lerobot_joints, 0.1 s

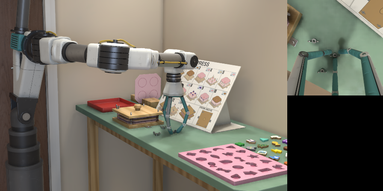R joints 99 77 -98 95 -91 84 -78, 502 -435 11, 0 0 -100, 11 -99 0, 24, tips 0 -18 199, 16 9 199, -16 10 199. Torso joints 258. Base. Camera -489 -1997 518, 47 86 -19, 88 -48 0
{"j1.pos": 98.8, "j2.pos": 77.1, "j3.pos": -98.0, "j4.pos": 95.0, "j5.pos": -90.7, "j6.pos": 83.8, "j7.pos": -78.5, "grip.pos": 14, "thumb_x.pos": 0.0, "thumb_y.pos": -18.5, "thumb_z.pos": 199.0, "index_x.pos": 15.9, "index_y.pos": 8.9, "index_z.pos": 199.0, "middle_x.pos": -16.4, "middle_y.pos": 9.5, "middle_z.pos": 198.9, "t1.pos": 257.9, "forward.pos": 0.0, "left.pos": 0.0, "turn_left.pos": 0.0}

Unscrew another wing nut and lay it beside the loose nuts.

{"j1.pos": 98.8, "j2.pos": 77.1, "j3.pos": -98.0, "j4.pos": 95.0, "j5.pos": -90.7, "j6.pos": 83.8, "j7.pos": -78.5, "grip.pos": 21, "thumb_x.pos": 0.0, "thumb_y.pos": -24.1, "thumb_z.pos": 199.1, "index_x.pos": 21.5, "index_y.pos": 12.1, "index_z.pos": 199.0, "middle_x.pos": -22.4, "middle_y.pos": 12.5, "middle_z.pos": 199.9, "t1.pos": 257.9, "forward.pos": 0.0, "left.pos": 0.1, "turn_left.pos": 0.0}
